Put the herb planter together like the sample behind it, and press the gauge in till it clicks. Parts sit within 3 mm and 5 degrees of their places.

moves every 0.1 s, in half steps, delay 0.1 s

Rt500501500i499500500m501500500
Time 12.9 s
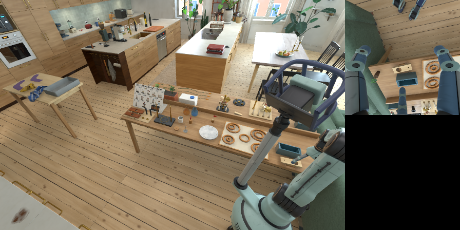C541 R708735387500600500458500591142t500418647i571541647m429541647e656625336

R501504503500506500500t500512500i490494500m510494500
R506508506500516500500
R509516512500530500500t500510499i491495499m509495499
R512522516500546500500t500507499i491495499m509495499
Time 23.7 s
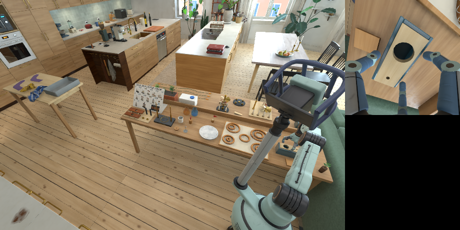C541 R747787459500600500542500591101t500440647i550529647m450529647e698690395

R500496500
R500484500
R500468500
R499450497
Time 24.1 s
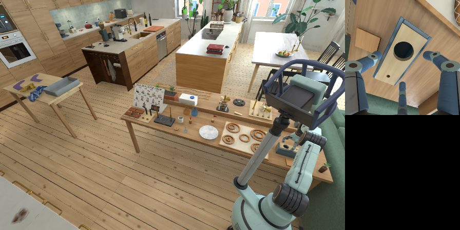C541 R747784459500600500542500591100t500442647i550529647m450529647e698689395

R497438489500502500500
R494448466500504500500
R489462443500506500500
R484470419500508500500
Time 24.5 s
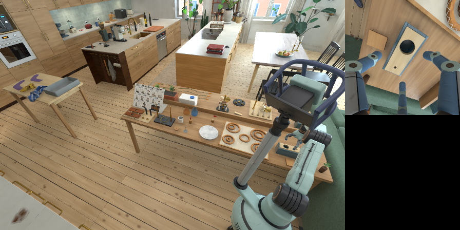C541 R745772452500600501544499590100t500442647i550529647m450529647e696675389

R482472404499510502500
R480472398499510502500
R481472397497510501500
R480474398497510501500
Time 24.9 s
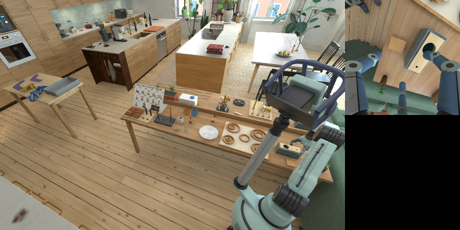C541 R741766430500600501551499586100t500442647i550529647m450529647e692656376

R480474398499512502500
R481474397500512500500
R482474399498510499500
R480472398497510501500
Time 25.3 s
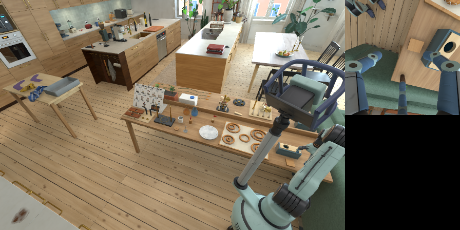C541 R737761408501600501558499582100t500442647i550529647m450529647e686643362

R480472396497510501500
R481474397499510502500
R481474397499512502500
R481472397497512501500
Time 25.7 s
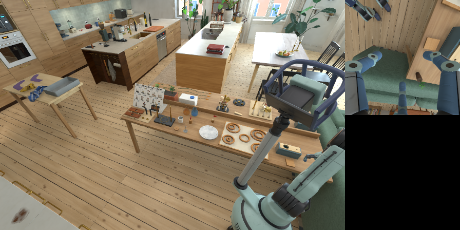C541 R734755387500600501563499577100t500442647i550529647m450529647e681636352

R481474401497510501500
R483476409497508501500
R486480420499508502500
R490484441499506502500
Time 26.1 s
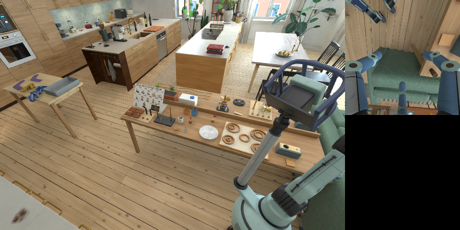C541 R730750367500600501569499572100t500442647i550529647m450529647e672630341

R494490462497504501500
R498496483
hold
hold
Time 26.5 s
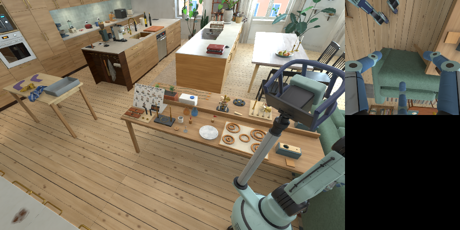C541 R729748359500600500571500571100t500442647i550529647m450529647e668628337

hold
hold
B500501503
B500502509
B499503515
